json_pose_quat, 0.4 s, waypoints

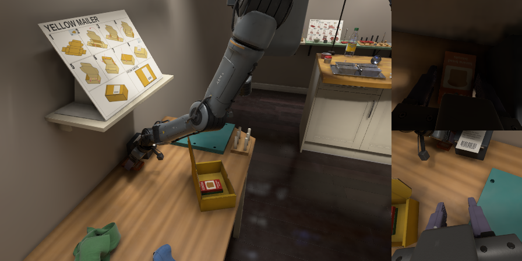R 224 -114 991, 63 21 -75, 33 -94 2, 40. L 527 9 844, 55 -16 -82, -29 -96 0, 68. Base. Camera 147 919 1569, 8 -86 -51, -100 -9 0
{"right": {"position": [0.224, -0.114, 0.991], "rotation": [0.049, -0.920, -0.162, -0.353], "gripper": 0.040}, "left": {"position": [0.527, 0.009, 0.844], "rotation": [0.042, 0.944, -0.138, 0.297], "gripper": 0.068}, "base": [0.000, 0.000, 0.000]}

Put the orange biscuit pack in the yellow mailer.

{"right": {"position": [0.225, -0.115, 0.991]}, "left": {"position": [0.531, 0.008, 0.838], "rotation": [0.042, 0.944, -0.138, 0.296], "gripper": 0.065}}
